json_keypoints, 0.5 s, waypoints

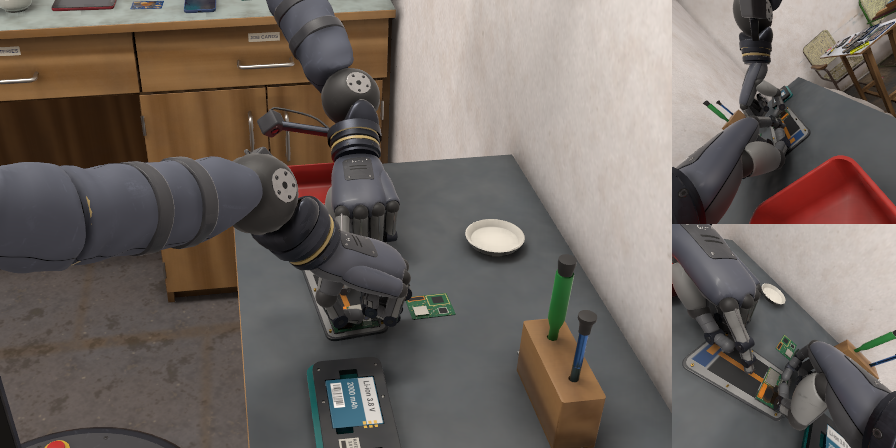R 491 -152 882, 4 1 -100, 95 32 4, 0, tips 17 35 106, 19 55 108, 6 45 64, -10 43 56, -22 42 51. L 466 -39 868, 5 -36 -93, -14 92 -36, 0, tips 32 -78 95, 29 -110 121, 5 -41 64, -10 -38 59, -22 -37 55. Base. Camera 509 -868 1489, -6 83 -56, 100 7 -1
{"right": {"points": [486.5, -153.2, 1002.2, 481.4, -154.7, 881.9, 500.3, -148.3, 882.7], "thumb": [17.4, 35.4, 106.2], "index": [18.6, 55.0, 108.4], "middle": [6.3, 44.7, 63.7], "ring": [-10.1, 42.9, 56.1], "little": [-21.9, 42.2, 51.4]}, "left": {"points": [460.0, 3.9, 979.4, 464.9, -29.9, 863.9, 467.7, -48.3, 871.1], "thumb": [32.5, -78.0, 94.5], "index": [28.9, -110.0, 121.3], "middle": [5.2, -40.5, 63.8], "ring": [-9.8, -37.7, 58.8], "little": [-22.1, -37.3, 54.9]}, "base": [0.0, 0.0, 0.000]}

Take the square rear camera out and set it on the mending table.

{"right": {"points": [487.6, -153.1, 1006.8, 482.4, -154.6, 886.5, 501.7, -148.0, 887.3], "thumb": [19.0, 45.5, 101.0], "index": [21.7, 44.0, 101.3], "middle": [6.3, 44.8, 63.6], "ring": [-10.2, 43.0, 55.7], "little": [-21.6, 42.2, 51.5]}, "left": {"points": [459.8, 3.5, 973.8, 464.9, -27.7, 857.7, 467.7, -46.3, 864.5], "thumb": [32.4, -77.9, 94.5], "index": [27.7, -100.3, 124.2], "middle": [5.2, -40.5, 63.7], "ring": [-9.9, -37.7, 59.6], "little": [-22.0, -37.4, 54.9]}, "base": [0.2, -0.1, 0.000]}
